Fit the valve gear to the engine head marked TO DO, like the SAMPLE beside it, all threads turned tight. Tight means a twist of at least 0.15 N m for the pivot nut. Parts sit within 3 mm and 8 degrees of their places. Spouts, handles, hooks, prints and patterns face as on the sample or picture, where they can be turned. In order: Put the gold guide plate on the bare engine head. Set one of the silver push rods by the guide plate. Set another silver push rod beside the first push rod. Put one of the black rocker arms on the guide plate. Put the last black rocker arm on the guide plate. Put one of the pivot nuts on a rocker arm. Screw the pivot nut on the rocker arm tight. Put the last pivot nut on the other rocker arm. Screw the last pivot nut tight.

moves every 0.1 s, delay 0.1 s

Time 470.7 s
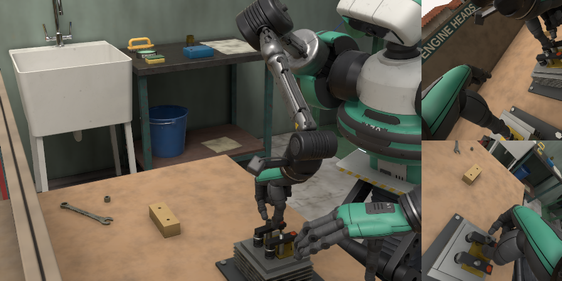C522 R524637468500600500457500590014t515527624i515566625m507545568r491541562l479540555e524547516 L543624414466594505591535478096t515512623i521394624m504394625r487393622l472396602e640639428

R500500500500493500500m500499504r499500502l500500502e497502501
R500500500501483500500i500499500r500500502e490505505
R499500500501468500500m500500502l500500502e484505511
R499500500500456500500r500500502l500500502
R500500500500449500500r500499501e479501522
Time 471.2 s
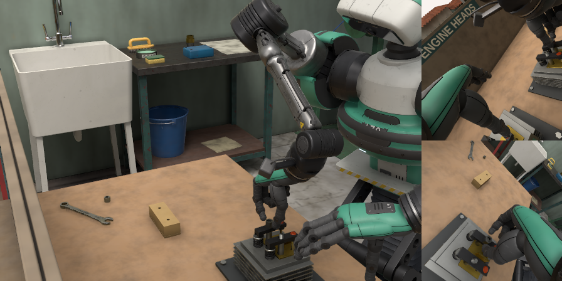C522 R523637468500600501431500573012t515528624i515566626m507543573r490541565l478540558e519548520 L543624414466594505591535478096t515512623i521394624m504394625r487393622l472396602e640639428

R500499500500448500500e473507527
R500500500500448500500l501499501e467513533
R499500499499448500500
R499499499499448500500
R500500500500448501500
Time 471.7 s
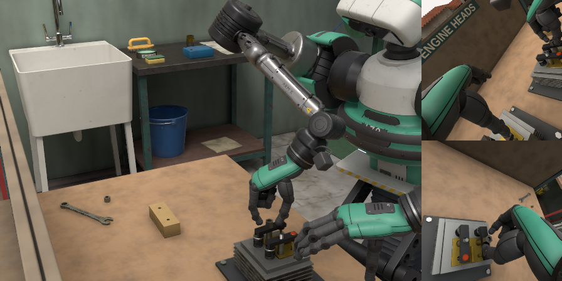C522 R523637467501600500401501490012t515528624i515566626m507543574r490540566l479539560e506551536 L543624414466594505591535478096t515512623i521394624m504394625r487393622l472396602e640639428

R500499500500447501500e483501546
R500500499500449500500
R499500500499458500500e489505539
R499500500499470500500
R500499500499484500500
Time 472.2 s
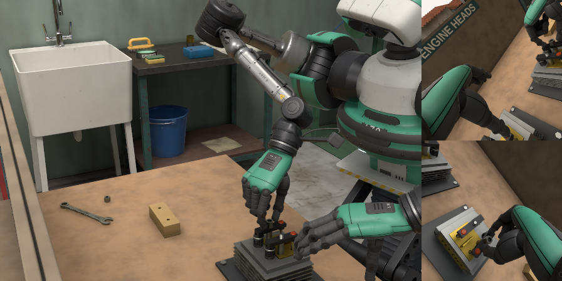C522 R523637467500600500441500419012t515528624i515566626m507543574r490540566l479539560e500552556 L543624414466594505591535478096t515512623i521394624m504394625r487393622l472396602e640639428

hold
hold
hold
R499500500500495500500t499502500i500497500
R499500500501491500500t499504500i500494500
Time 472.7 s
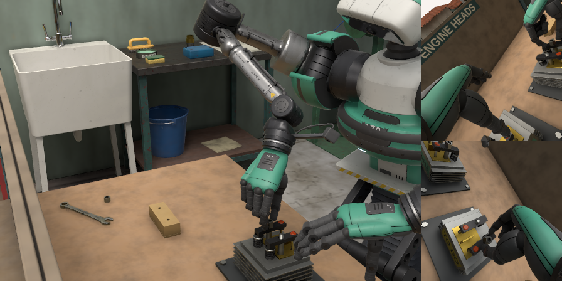C522 R523637467500600500449500414012t515528624i515566626m507543574r490540566l479539560e499553558 L543624414466594505591535478096t515512623i521394624m504394625r487393622l472396602e640639428

Rt500504500
R499500500500500500500t500504500i501494500
R500500500500503500500t500499500i501494500
R500500500500504500500i501494500
Rt500501500i500498499
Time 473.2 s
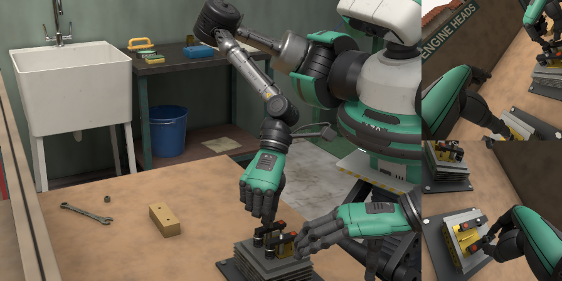C522 R523637467500600500453500412006t515530624i516558626m507543574r490540566l479539560e499553558 L543624414466594505591535478096t515512623i521394624m504394625r487393622l472396602e640639428

Rt502516496i503485494m500500499r500501499l500501499
Rt503530488i505472485m500500497r500500497l500500497
Rt504538481i507465478
R501500500500501500500t505536482m500500497r500500497l501500497
R501499500500507500500i507465478m500500497r500500497
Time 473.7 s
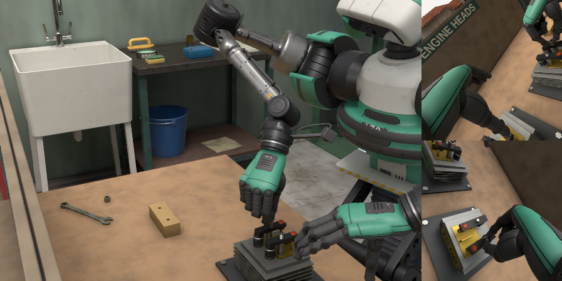C522 R523637467500600500452500413001t513533624i517556625m507543571r490540563l479539557e499553558 L543624414466594505591535478096t515512623i521394624m504394625r487393622l472396602e640639428

R500499501500513500500i507465479m500500497r500500497l501501498
R500499501500517500500t508536482m500500497r500500497l500500498e504496486
R500499501500517500500
R500499501500518500500t510536482i507466479m500500497r500501497l500500498
R500499501500518500500
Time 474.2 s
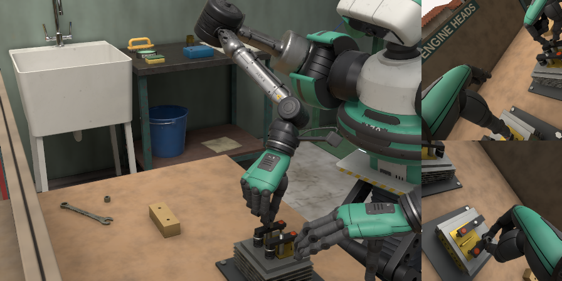C522 R523637467500600500432500427001t511534623i517555625m507544567r490540559l479539554e500552551 L543624414466594505591535478096t515512623i521394624m504394625r487393622l472396602e640639428

R500499501500517500500m500500497l500501498e506496484
R500499501500517500500
R500499501500518500500t512536482m500501498r499501499l500501499
R500499501500518500500
R500499502500517500500
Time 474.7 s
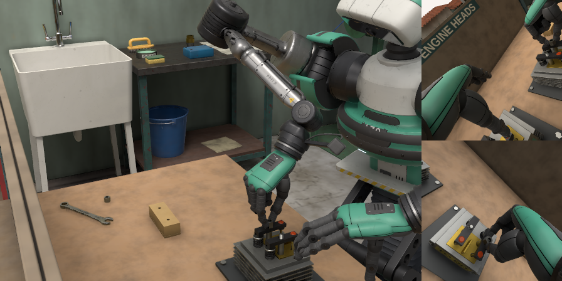C522 R523637467500600500413500451001t510534623i517555625m507544563r490541557l478541552e503551543 L543624414466594505591535478096t515512623i521394624m504394625r487393622l472396602e640639428

R501499502500517500500t514536482i507467480r500501499l500501499e507497485
R501499501501517500500
R501499501501518500500
R501499501500518500500
R501499501500517500500
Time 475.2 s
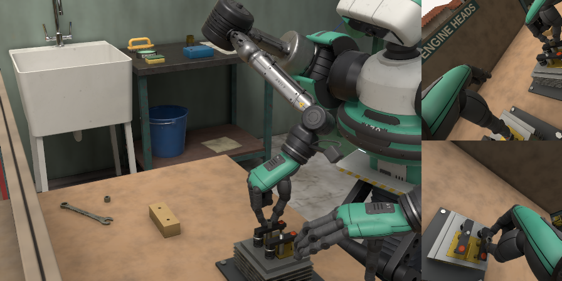C522 R523637467500600500402500480002t512534624i516555625m507545563r490542556l478542551e506551536 L543624414466594505591535478096t515512623i521394624m504394625r487393622l472396602e640639428

R501499501500517500500
R501499501500518500500
R501499501500518500500t513537481i507467481r500501500
R501499501500517500500e506501489
R501499501500517499500
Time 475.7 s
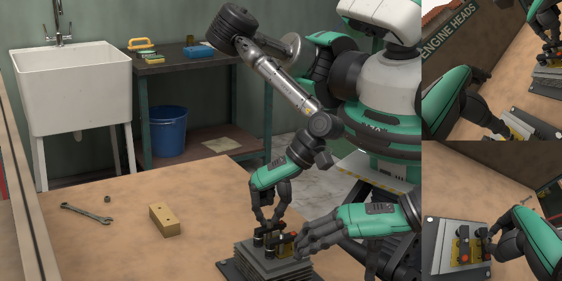C522 R523637467500600500401500511001t511534623i517556625m507545563r490543556l478542551e508553530 L543624414466594505591535478096t515512623i521394624m504394625r487393622l472396602e640639428

R501499501500518500500t515536481
R501499501500518500500
R501499501500517500500
R501499501500513499500
R501499501501509499500
